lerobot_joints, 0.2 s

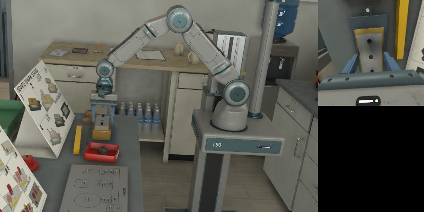R joints 89 38 -1 96 1 45 -92, 62 -543 73, 0 -1 -100, 2 -100 1, 66. Torso joints 490. Base. Camera 1677 -465 734, -94 9 -34, 6 99 9
{"j1.pos": 89.0, "j2.pos": 38.1, "j3.pos": -1.2, "j4.pos": 96.4, "j5.pos": 1.3, "j6.pos": 45.0, "j7.pos": -92.1, "grip.pos": 60, "t1.pos": 489.5, "forward.pos": 0.0, "left.pos": 0.0, "turn_left.pos": 0.0}

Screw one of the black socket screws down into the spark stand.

{"j1.pos": 89.7, "j2.pos": 36.3, "j3.pos": 2.2, "j4.pos": 95.7, "j5.pos": -2.0, "j6.pos": 47.6, "j7.pos": -101.9, "grip.pos": 60, "t1.pos": 489.5, "forward.pos": 0.0, "left.pos": 0.0, "turn_left.pos": 0.0}
